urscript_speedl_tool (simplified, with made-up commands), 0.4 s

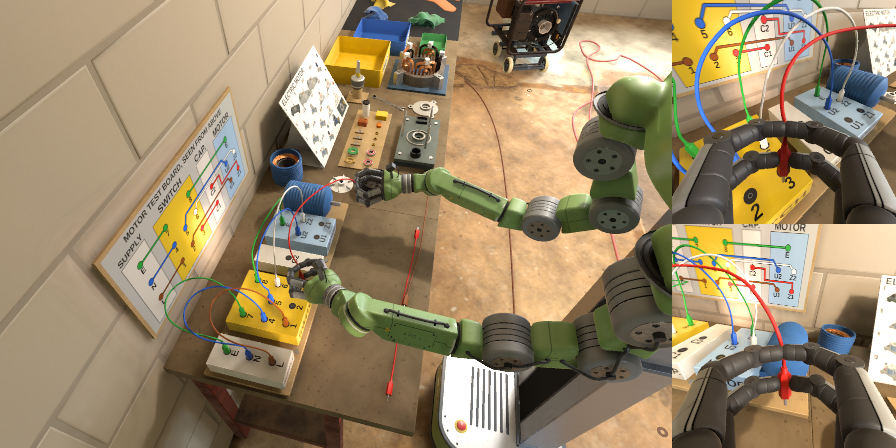R 43 890 907, -98 17 10, 8 -12 99, 0, tips 18 -6 130, 18 4 130, -18 12 129, -18 -11 129. L -111 894 600, -61 36 70, 77 7 64, 0, tips 19 5 129, 18 -4 129, -18 -11 129, -18 12 129. Base. Camera 1042, -1 76 65, 100 1 0

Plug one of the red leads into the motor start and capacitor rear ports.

right: speedl(in_tool([0.012, -0.070, 0.053, -0.31, 0.21, 0.20]), a=5)
right: rq_move(255)
right: set_thumb([0.000, 0.000, 0.000])
right: set_index([0.000, 0.000, 0.000])
right: set_middle([0.000, 0.000, 0.000])
right: set_ring([0.000, 0.000, 0.000])
left: speedl(in_tool([0.023, 0.038, 0.072, 0.12, 0.39, -0.11]), a=5)
left: rq_move(255)
left: set_thumb([0.000, 0.000, 0.000])
left: set_index([0.000, 0.000, 0.000])
left: set_middle([0.000, 0.000, 0.000])
left: set_ring([0.000, 0.000, 0.000])
set_base([0.000, 0.000, 0.000])
